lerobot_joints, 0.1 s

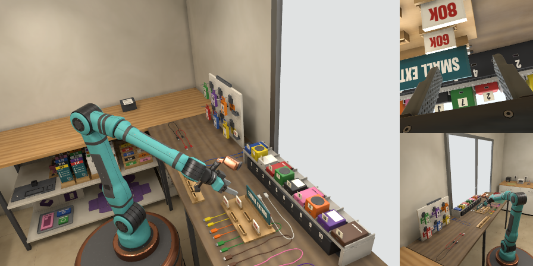R joints 47 -12 125 48 42 -73, 522 -332 901, 71 -3 -71, 5 100 1, 66. Camera 97 -1264 1759, 28 83 -48, 92 -37 -11
{"j1.pos": 47.0, "j2.pos": -12.0, "j3.pos": 124.8, "j4.pos": 47.8, "j5.pos": 42.4, "j6.pos": -73.1, "grip.pos": 60}

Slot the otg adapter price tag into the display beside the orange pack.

{"j1.pos": 50.4, "j2.pos": -9.6, "j3.pos": 123.7, "j4.pos": 49.0, "j5.pos": 43.8, "j6.pos": -77.1, "grip.pos": 60}
